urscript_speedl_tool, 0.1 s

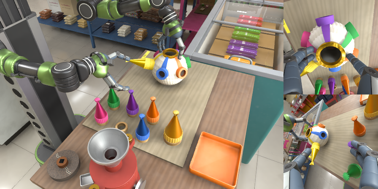R -75 486 632, 73 59 34, -9 57 -82, 102, tips 0 -60 146, 12 59 147, -12 59 147. L 121 520 829, 0 100 0, 72 0 -69, 84, tips 0 51 146, 12 -50 146, -12 -50 147. Base. Camera 688, -2 69 72, 100 3 0

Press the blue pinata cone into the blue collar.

speedl(in_tool([0.097, 0.142, -0.002, -0.46, -0.50, 0.17]), a=5) # right
rq_move(48) # right
set_thumb([0.000, 0.000, 0.000]) # right
set_index([0.000, 0.000, 0.000]) # right
set_middle([0.000, 0.000, 0.000]) # right
speedl(in_tool([-0.004, 0.004, 0.004, 0.02, -0.01, 0.00]), a=5) # left
rq_move(85) # left
set_thumb([0.000, 0.000, 0.000]) # left
set_index([0.000, 0.000, 0.000]) # left
set_middle([0.000, 0.000, 0.000]) # left
set_base([0.000, 0.000, 0.00])
